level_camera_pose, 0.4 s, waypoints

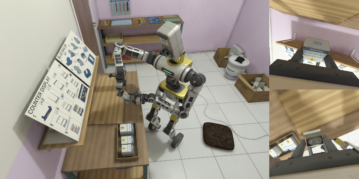R -145 864 884, -7 100 1, 17 0 98, 60. L -108 925 877, -98 8 16, -16 1 -99, 61. Base. Camera 1104, -3 69 72, 100 4 0
R464716471493600501517500598060 L473731469402508516484501401061 B500500500

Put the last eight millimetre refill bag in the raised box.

R455713472508600499516500599020 L473731469402509516484500401059
